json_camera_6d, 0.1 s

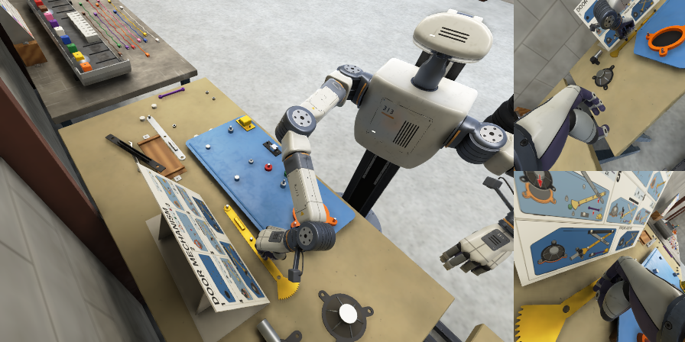R 28 256 841, -6 63 78, -93 -32 19, 0, tips 21 44 81, 17 48 125, 6 44 74, -10 40 66, -22 39 60. L 497 221 714, -6 63 77, 90 -29 31, 27, tips 15 -26 124, 24 -67 126, 6 -67 125, -10 -40 66, -21 -39 59. Base. Camera 826, 6 -63 -77
{"right": {"position": [0.028, 0.256, 0.841], "rotation": [-0.373, 0.709, -0.599, -0.926, -0.324, 0.194], "gripper": 0.000, "thumb": [0.021, 0.044, 0.081], "index": [0.017, 0.048, 0.125], "middle": [0.006, 0.044, 0.074], "ring": [-0.010, 0.040, 0.066], "little": [-0.022, 0.039, 0.060]}, "left": {"position": [0.497, 0.221, 0.714], "rotation": [-0.423, -0.715, 0.557, 0.904, -0.295, 0.309], "gripper": 0.027, "thumb": [0.015, -0.026, 0.124], "index": [0.024, -0.067, 0.126], "middle": [0.006, -0.067, 0.125], "ring": [-0.010, -0.040, 0.066], "little": [-0.021, -0.039, 0.059]}, "base": [0.000, 0.000, 0.000]}

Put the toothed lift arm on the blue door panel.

{"right": {"position": [0.027, 0.267, 0.836], "rotation": [-0.371, 0.708, -0.601, -0.927, -0.321, 0.193], "gripper": 0.000, "thumb": [0.021, 0.044, 0.081], "index": [0.017, 0.048, 0.125], "middle": [0.006, 0.044, 0.074], "ring": [-0.010, 0.040, 0.066], "little": [-0.022, 0.039, 0.060]}, "left": {"position": [0.496, 0.222, 0.714], "rotation": [-0.423, -0.716, 0.556, 0.904, -0.295, 0.308], "gripper": 0.027, "thumb": [0.015, -0.026, 0.124], "index": [0.024, -0.067, 0.125], "middle": [0.006, -0.067, 0.125], "ring": [-0.010, -0.040, 0.066], "little": [-0.021, -0.039, 0.059]}, "base": [0.000, 0.000, 0.000]}
